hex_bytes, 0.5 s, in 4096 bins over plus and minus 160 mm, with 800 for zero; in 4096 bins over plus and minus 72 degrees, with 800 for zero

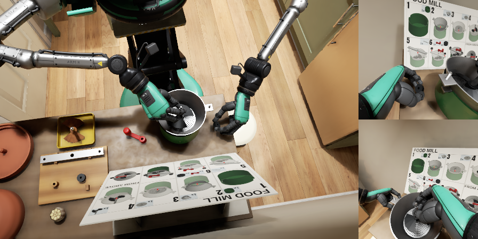R 3 670 288, 63 77 10, 29 -12 -95, 3, tips 15 36 124, 24 55 125, 6 54 125, -10 42 58, -22 41 52. L 131 768 277, -67 72 -20, -27 1 96, 17, tips 15 -32 124, 23 -63 125, 5 -64 124, -10 -43 56, -22 -42 51. Base. Camera 800, 0 93 36, 100 0 0

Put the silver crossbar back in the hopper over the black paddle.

7ED8068088098027F4FFF8097D980D80581980180481D80B800800800800800800800800800800800800FB7800800800800800800800800800800800800800800800800800800
